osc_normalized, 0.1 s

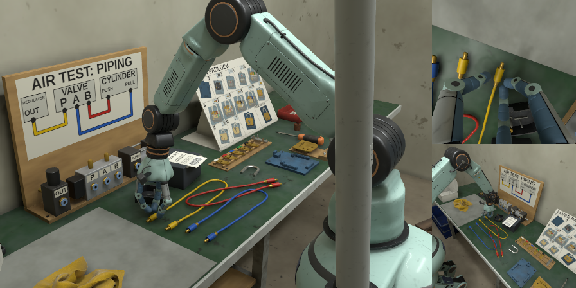R 501 50 26, 1 17 -99, 98 -19 -2, 18, tips 0 -34 147, 8 4 147, -8 4 147. Base. Camera -247 815 676, 53 -75 -40, -81 -58 2

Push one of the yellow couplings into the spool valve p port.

[0.000, 0.000, -0.018, 0.001, -0.006, -0.007, 0.75, 0.000, 0.000, 0.000, 0.000, 0.000, 0.000, 0.000, 0.000, 0.000, 0.000, 0.000, 0.000]
